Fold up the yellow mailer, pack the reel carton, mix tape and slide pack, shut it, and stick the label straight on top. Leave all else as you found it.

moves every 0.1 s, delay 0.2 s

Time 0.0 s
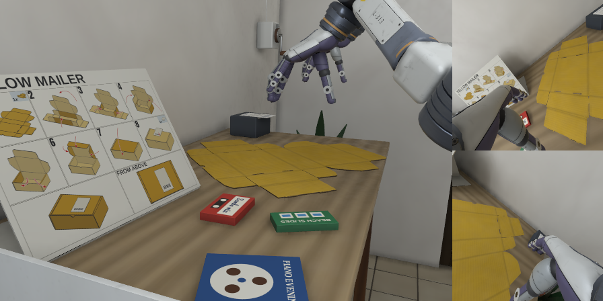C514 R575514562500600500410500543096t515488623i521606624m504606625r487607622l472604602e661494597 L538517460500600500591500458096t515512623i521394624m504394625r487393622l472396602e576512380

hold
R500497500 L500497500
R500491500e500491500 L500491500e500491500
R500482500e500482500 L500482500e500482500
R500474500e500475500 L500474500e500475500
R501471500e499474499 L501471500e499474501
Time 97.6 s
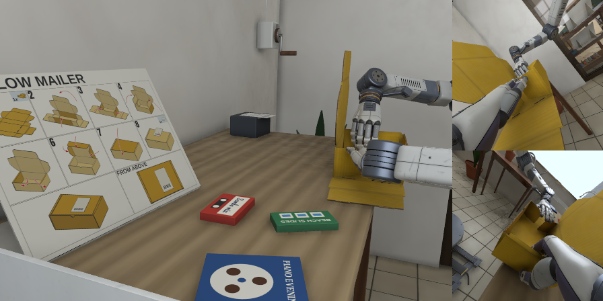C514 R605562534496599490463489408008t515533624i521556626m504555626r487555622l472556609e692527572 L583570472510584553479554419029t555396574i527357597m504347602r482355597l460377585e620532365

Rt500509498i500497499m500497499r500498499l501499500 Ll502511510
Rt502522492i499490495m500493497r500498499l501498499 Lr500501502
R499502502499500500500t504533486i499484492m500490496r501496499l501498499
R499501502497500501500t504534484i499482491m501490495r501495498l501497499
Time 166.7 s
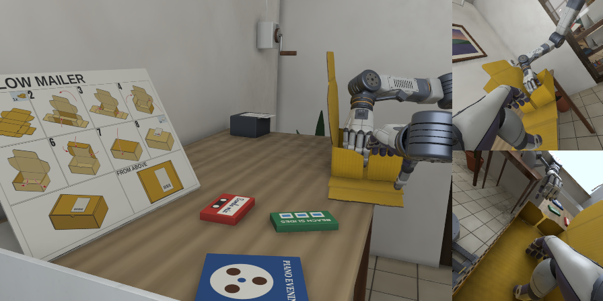C514 R594566517499600500464499407069t515503624i521587625m504588625r488590621l473589609e677523564 L581555441509575565489566426071t515496624i521410626m504410625r487410621l472408608e632519343

L501521507e505524512
Rm500501501 L504511516
L507505525
L507489526499504500500
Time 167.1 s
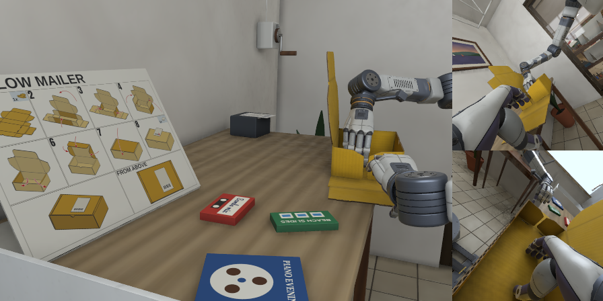C514 R594566517499600500464499407070t515503624i521587625m504589624r488590621l473589609e677523564 L582564442512571569488570430071t515496624i521410626m504410625r487410621l472408608e635531348

L505467521499512500500
Rt500502500 L502449517498514500500
L500445521497509500500e477482508
L501448529496503500500t500498500e479483508
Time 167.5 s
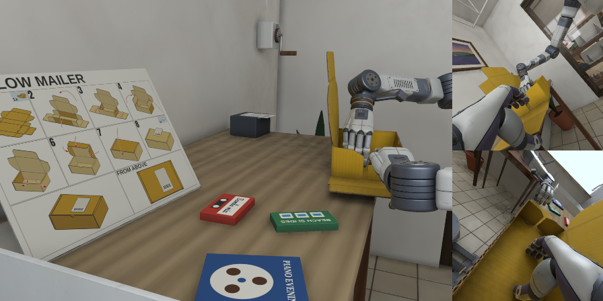C514 R594566517499600500464499407070t515503624i521587625m504588625r488590621l473589609e677523564 L584556449518572567481569431073t515498624i521410626m504410625r487410621l472408608e629530352

L502453536497500501500e480487512
L505458544t499497501e479493519
L508465549499500500500
L510473553t499496501
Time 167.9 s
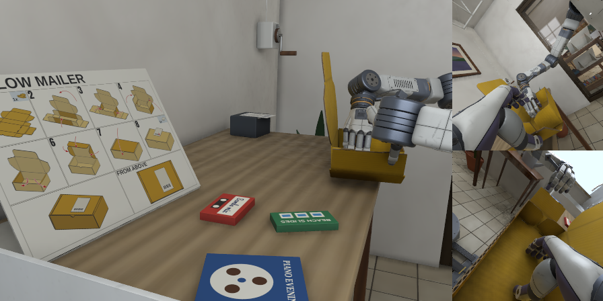C514 R594566517499600499464499407070t515503624i521587625m504588625r488590621l473589609e677523564 L586536461520575563477566428073t516498624i521410626m504410625r487410621l472408608e621524357

L511482556
L509482546497499501500t499497500
L503476524489499503500
L495481495486500505500t499498499e485468498
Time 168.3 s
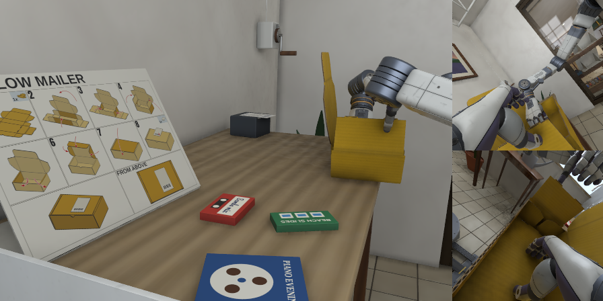C514 R594566517499600499464499407070t515503624i521587625m504588625r488590621l473589609e677523564 L592525483520577561477564427070t515496625i521410626m504410625r487410621l472408608e613524370

L486499468488500504500
L480518451491500503500
L477524445492500502500
L477525446492500502500t500501500
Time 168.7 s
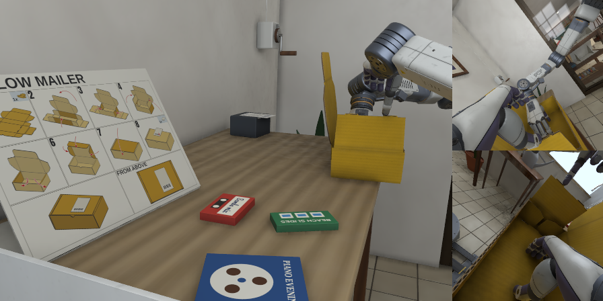C514 R594566517499600500464499407070t515503624i521588625m504589625r488590621l473589609e677523564 L588523474515587548474550417069t515494624i521410626m504410625r487410621l472408608e611515365

L478524446492500502500e514490475
L478526445494500501500t500502500e515491476
L479527446e516494478
L480530446e516498481
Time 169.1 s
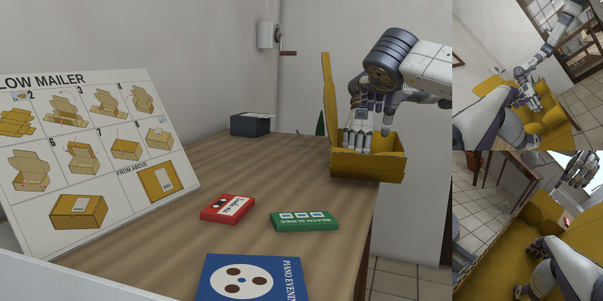C514 R594566517499600499464499407070t515503624i521587625m504589625r488590621l473589609e677523564 L580531455512591540473542413069t514495624i521410626m504410625r487410621l472408608e617512355

L480531447501500499500e514498484
L484526457
L490515477501500500500
Lt501500500
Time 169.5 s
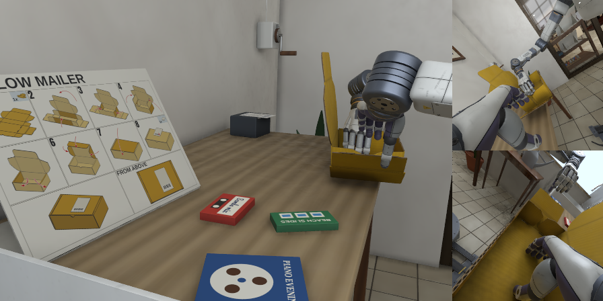C514 R594566517499600499464499407070t515503624i521587625m504588625r488590621l473589609e677524564 L572543432513591540473542413071t514496624i521410626m504410625r487410621l472408608e622511348

hold
hold
L496515507501502499500
L493528512502503499500
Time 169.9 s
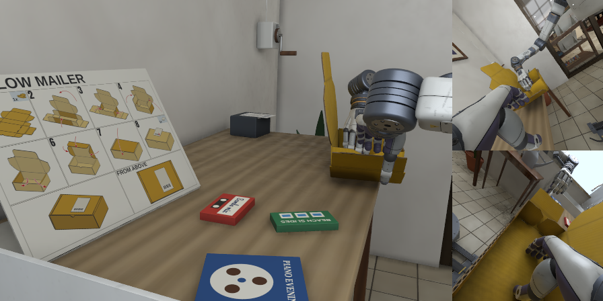C514 R594566517499600499464499407070t515503624i521587625m504588625r488590621l473589609e677524564 L571544430513591540473542414071t515496624i521410626m504410625r487410621l472408608e623511348

L493532516503503498500
L496522516503502498500
L503513524505501498500
L508505532508500498500
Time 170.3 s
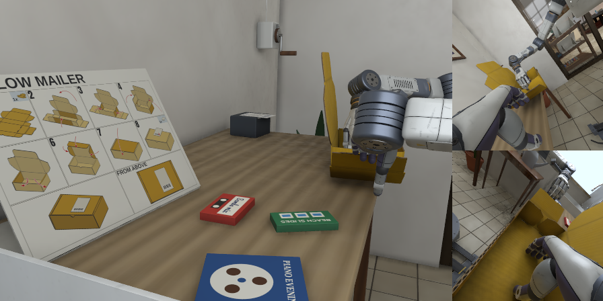C514 R594566517499600499464499407070t515503624i521587625m504588625r488590621l473589609e677524564 L570552434516589543471546416071t515496624i521410626m504410625r487410621l472408608e620518354

L512494540514500495500
L512483543520500493500e501518513
L513478544517500494500
L512478543511499496500m500499500
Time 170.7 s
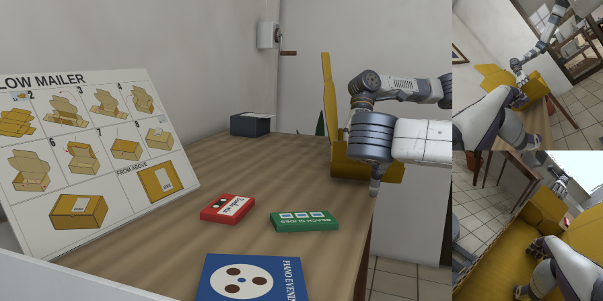C514 R594566517499600499464499407070t515503624i521587625m504588625r488590621l473589609e677524564 L574552448520581555473558424070t515496624i521410626m504411625r487410621l472408608e620525359

L512483540
L511489537
L510493535
L510495535499500501500e491501514
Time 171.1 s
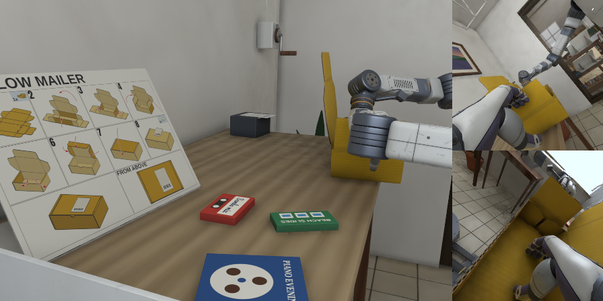C514 R594566517499600499464499407070t515503624i521587625m504588625r488590621l473589609e677523564 L580544464524572565477569432070t515496624i521410626m504411625r487410621l472408608e618528364

L509500533496500502500e490498514
L509505530494500502500e490497514
L508511526490500503500e489495514
L506516523486500504500i500497499e488491513
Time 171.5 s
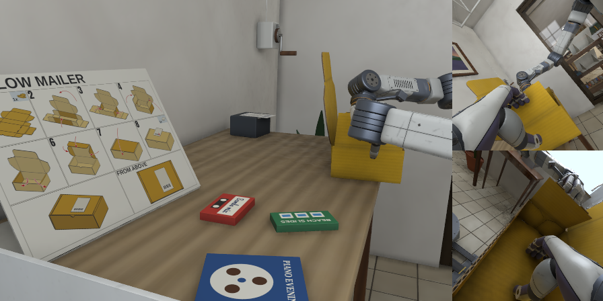C514 R594566517499600499464499407070t515503624i521587625m504588625r488590621l473589609e677523564 L585542478522575562475566429070t515496624i521412626m504410625r487410621l472408608e615528370

L505520519482500506500e486487513
L503523515481500506500e486485513
L501517509487500505500i500500501
L499508504494500502500
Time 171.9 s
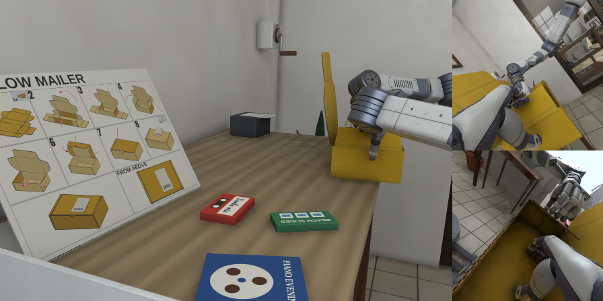C514 R594566517499600499464499407070t515503624i521587625m504588625r488590621l473589609e677523564 L587549484517586547471550418071t515496624i521410625m504410625r487410621l472408608e610524375

Li500501500
hold
Lm500501501
L498505501496500501500t500494500i500505500m500505500r500505500l501507501
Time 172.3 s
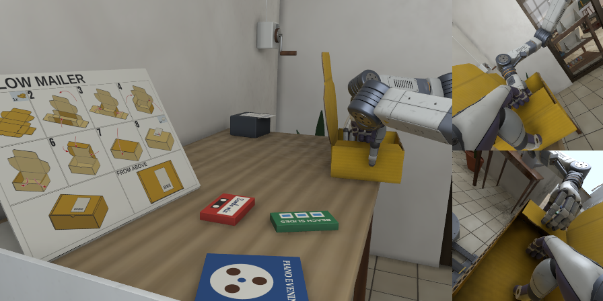C514 R594566517499600499464499407070t515503624i521587625m504589625r488590621l473589609e677523564 L587551486515590540470543415071t515496624i521410625m504409625r487410621l472408608e609522376

L498509502489500503500i500506500
L497512502486500505500t500494500i500506500r500505500l500506500
L496512501486500505500t500495500i501500500m500498500r500505500l500504500
L495512500488500504500t500495500i500498500m500497500r500505500l500504500
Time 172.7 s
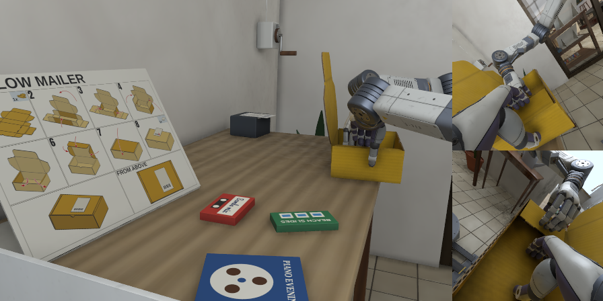C514 R594566517499600499464499407070t515503624i521588625m504589625r488590621l473589609e677523564 L587554486511595530468532411061t515490624i521415625m504413625r487415621l473416609e607520378

L495511500490500503500t500496500r500505500l500505500
L495510500492500502500t500496500r501500500l500504500
L495509500492500502500t500496500r500499500l500504500
L495507500492499502500l500505500
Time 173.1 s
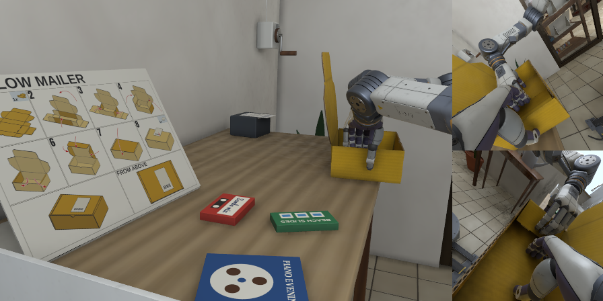C514 R594566517499600499464499407070t515503624i521588625m504589625r488590621l473589609e677523564 L586558485506598517467518407058t515485624i521413625m504410625r488419621l473421609e605517382

L495507500492500502500t500497500
L495507499494500502500t499497500i500501500l500505500
L495507499l500505500
L495507498t500497500l499500500
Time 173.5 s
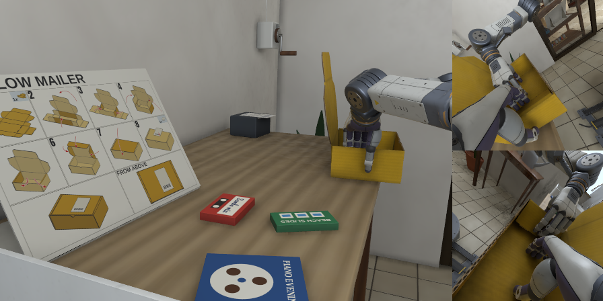C514 R594566517499600499464499407070t515503624i521588625m504589625r488590621l473589609e677523564 L584560484503600507466507406054t515481624i521413625m504410625r488417621l473427609e603515384

L496507497i500504500m500502500l500488500
L497506497t501495499i500505500m500503500r500501500l499489500
L497506497i500505500m500503500
L497504497t500496499i500505500m500503500l500499500
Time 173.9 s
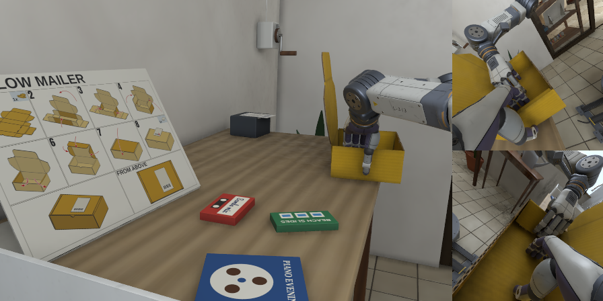C514 R594566517499600499464499407070t515503624i521588625m504589625r488590621l473589609e677523564 L583562483502600507467507406048t515477624i521415625m504412625r488417621l472417609e603516384

L497504497t500497500i500505500
L496503497m500502500
L495502497501500499500t500498500i500505500
L494502497503500499500t500498500i500505500m500502500r500501500l500499500
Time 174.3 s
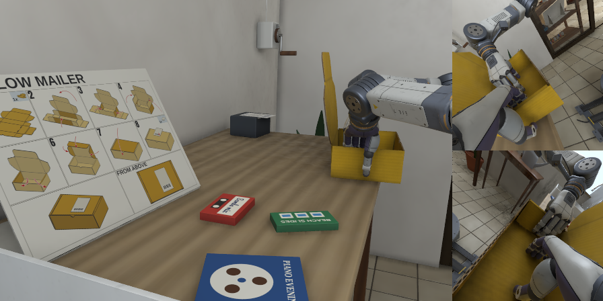C514 R594566517499600499464499407070t515503624i521588625m504589625r488590621l473589609e677523564 L583562482503600507467507406042t516473623i521417625m504415625r488417621l473417609e604516383

L495501498504500498500t500498500i500506500m500502500
L497501498504500498500t500497500m500502500
L497500499505500498500t500496499i499507500m500502500r500501500
L497500498505500498500t500495499i499508500m500503500r500501500
